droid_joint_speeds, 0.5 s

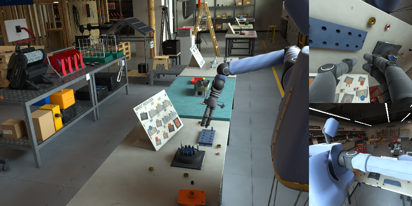R joints 94 97 -105 122 -57 8 13, 534 -526 130, 26 39 -88, -25 91 33, 13, tips 0 -19 177, 15 17 178, -15 17 178. Torso joints 771. Base. Camera 282 1133 871, 31 -89 -33, -95 -31 -5

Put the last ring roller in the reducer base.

[-0.05, 0.06, -0.09, -0.54, -0.06, 0.49, -0.96, 0.91, 0.000, 0.000, 0.000, 0.000, 0.000, 0.000, 0.000, 0.000, 0.000, 0.001, 0.000, 0.000, -0.002]
